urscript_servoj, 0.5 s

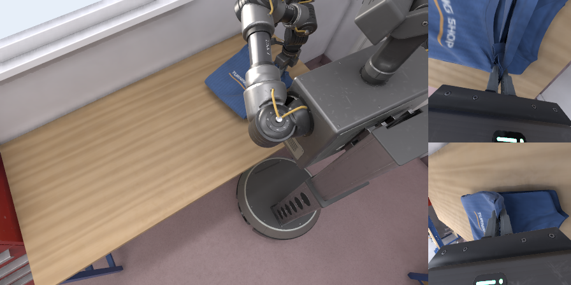R joints 93 16 -118 76 -30 23 -35, 611 -24 124, 0 58 -81, 29 -78 -56, 6. L joints 104 -17 -117 94 -61 13 35, 412 -71 126, -1 6 -100, 26 -96 -6, 7. Torso joints 766. Base. Camera -144 514 1021, 38 -16 -91, -43 -90 -2
servoj([1.6195, 0.2799, -2.0678, 1.3316, -0.5186, 0.4100, -0.6184]) # right
rq_move(241) # right
servoj([1.8179, -0.2971, -2.0423, 1.6381, -1.0640, 0.2283, 0.6170]) # left
rq_move(238) # left
set_torso([0.766])
set_base([0.000, 0.000, 0.0000])

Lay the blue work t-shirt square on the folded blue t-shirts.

servoj([1.5743, 0.2957, -2.0918, 1.2838, -0.4922, 0.4278, -0.6728]) # right
rq_move(244) # right
servoj([1.7262, -0.3243, -2.0416, 1.5422, -1.0830, 0.1697, 0.5630]) # left
rq_move(245) # left
set_base([0.000, 0.000, 0.0001])
